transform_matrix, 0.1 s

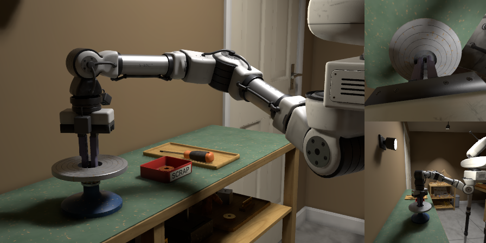R 725 216 108, 0 0 -100, -85 -53 0, 10. Base. Camera -30 855 405, 60 -78 -21, -79 -61 -1
matrix: 0.531 -0.847 0.004 0.725 -0.847 -0.531 -0.001 0.216 0.003 -0.003 -1.000 0.108; gripper: 0.010
base: 0.000 0.000 0.000

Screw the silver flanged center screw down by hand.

matrix: 0.536 -0.844 0.007 0.726 -0.844 -0.536 0.000 0.216 0.004 -0.006 -1.000 0.108; gripper: 0.025
